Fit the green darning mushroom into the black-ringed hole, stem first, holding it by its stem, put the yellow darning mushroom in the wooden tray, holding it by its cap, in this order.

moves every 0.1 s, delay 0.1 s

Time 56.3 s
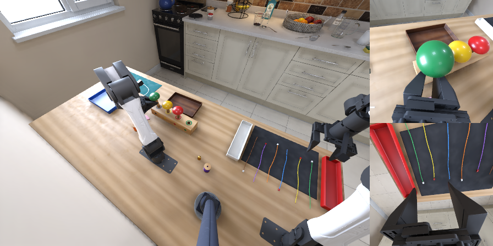C553 R637628311499600499416499554075 L458633397576553538545500411017

hold
L499504499
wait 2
L502508499498501507500
L505513500497501510500
L505518500497501509500
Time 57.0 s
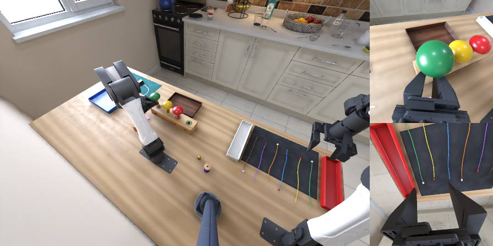C553 R637628311499600499416499554075 L459634397574556537545499411017

L504520500497501506500
L503516499
L502512499498500501500
L502509499
L502507499
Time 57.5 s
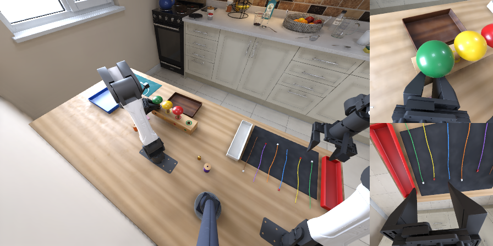C553 R637628311499600499416499554075 L460640397569563535544502410017

hold
hold
L502507499498500499518
hold
hold
hold
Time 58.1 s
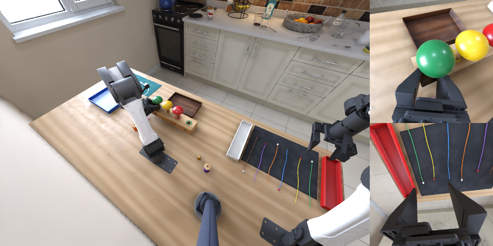C553 R637628311499600499416499554075 L460640397569563535544501410035

hold
hold
L494498496499500500500
L485491494500500501500
L477485492
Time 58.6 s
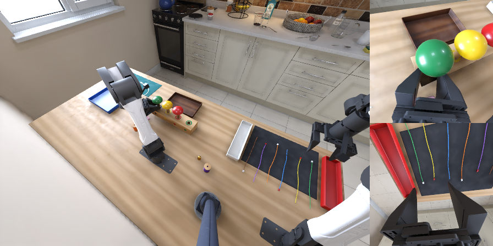C553 R637628311499600499416499554075 L459640396570563535544501410035

L472483492501500504500
L473480490503505515500
L478476490506511528500
L488470491512518535500
L498466493516524534540
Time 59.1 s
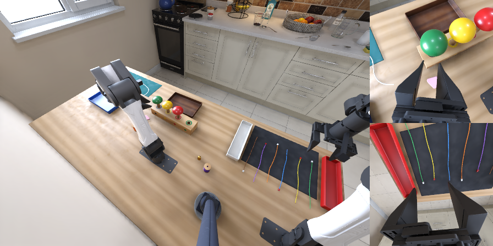C553 R637628311499600499416499554075 L449631392557575533535514407035

L515470494514530531500
L528475493511534529500
L539480489506535528500
L545484486502535528500
L549487484499532530500
